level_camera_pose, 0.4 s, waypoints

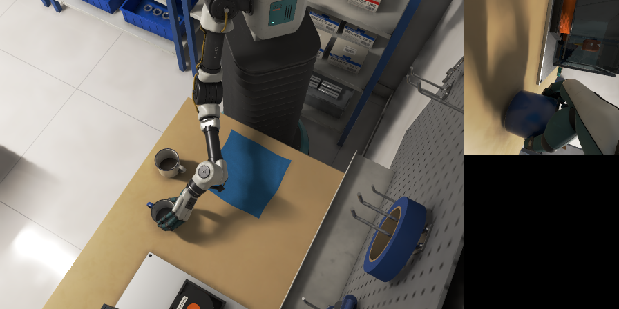R -230 1488 428, -82 57 1, -1 1 -100, 74, tips 16 3 125, 21 93 126, 4 92 125, -13 92 121, -27 90 109. Camera 1543, 0 92 40, 100 0 0
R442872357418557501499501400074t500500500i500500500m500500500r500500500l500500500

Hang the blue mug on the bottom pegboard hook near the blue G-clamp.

R458843340419558490526520405059t501534496i500479500m500490500r500494500
